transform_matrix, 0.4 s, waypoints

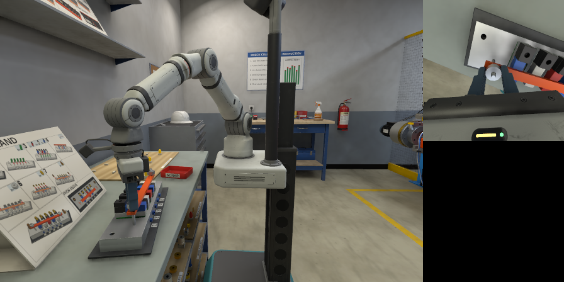R 338 600 100, 0 0 -100, 55 -83 0, 27. Base. Camera 89 1102 347, 9 -98 -18, -100 -9 -2
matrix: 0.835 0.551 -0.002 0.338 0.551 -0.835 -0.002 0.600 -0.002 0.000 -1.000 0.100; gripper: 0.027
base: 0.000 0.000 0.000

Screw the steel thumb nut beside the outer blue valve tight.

matrix: 0.932 -0.363 -0.002 0.339 -0.363 -0.932 0.000 0.599 -0.002 0.001 -1.000 0.100; gripper: 0.014
